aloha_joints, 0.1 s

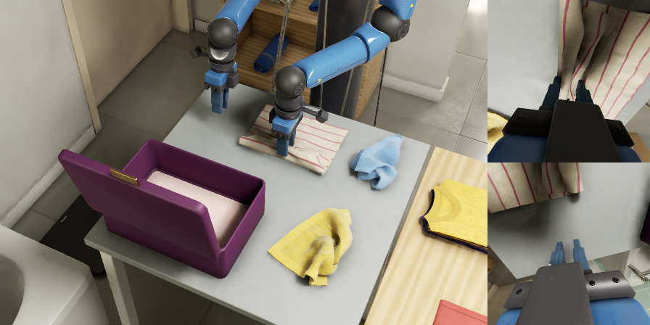R joints -13 -12 108 -1 -88 -80, 387 -148 73, 14 1 -99, 99 6 14, 20. L joints -26 -1 90 0 -89 -61, 395 63 30, 0 0 -100, -100 -5 0, 33. Torso joints 774. Base. Camera 1448 541 1225, -58 -34 -74, -50 87 0
[-0.451, -0.011, 1.566, 0.000, -1.552, -1.066, 0.35, -0.235, -0.203, 1.885, -0.024, -1.541, -1.393, 0.21, 0.774, 0.000, 0.000, 0.000]

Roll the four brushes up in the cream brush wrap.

[-0.448, -0.011, 1.559, 0.000, -1.546, -1.069, 0.63, -0.235, -0.202, 1.884, -0.024, -1.542, -1.393, 0.21, 0.774, 0.000, 0.000, 0.000]
